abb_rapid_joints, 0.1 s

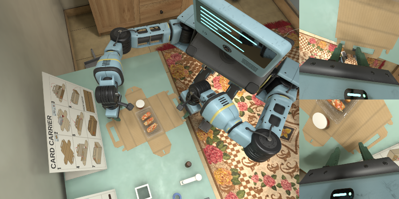R joints 132 40 -85 78 -82 100 -85, 602 -265 83, -7 7 -99, 83 56 -2, 58. L joints 138 10 -95 121 87 -81 86, 382 -35 34, 19 -9 -98, -43 -90 0, 42. Torso joints 254. Base. Camera 787 69 1016, -32 -26 -91, -63 78 0
T_ROB_R: MoveAbsJ [131.9,40.3,-85.2,78.2,-81.5,100.0,-85.0], vmax, fine, tool0;
T_ROB_R: g_MoveTo 57.8;
T_ROB_L: MoveAbsJ [138.3,10.2,-94.8,120.6,86.7,-80.7,85.6], vmax, fine, tool0;
T_ROB_L: g_MoveTo 42.3;
Set_torso [253.9];
Set_base [0.0,0.0,0.0];

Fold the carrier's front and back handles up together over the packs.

T_ROB_R: MoveAbsJ [131.2,35.2,-85.1,65.9,-82.9,101.8,-108.2], vmax, fine, tool0;
Set_base [0.1,0.1,0.0];
